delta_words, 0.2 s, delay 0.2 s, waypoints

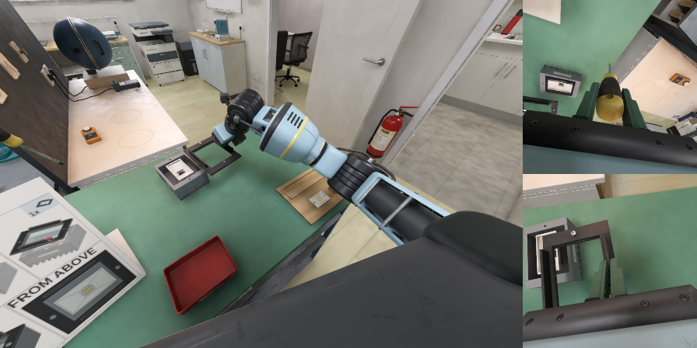R -129 367 495, -44 80 42, 69 0 72, 4. L -555 182 303, 0 94 33, -83 -18 53, 33. Base. Head -18 47. Camera 500, 0 73 68, 100 0 0

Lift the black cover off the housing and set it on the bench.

R right 80 down 40 away 10 tipnear 1 close 4 L left 1 tipaway 0 close 33 B500501500 E501500
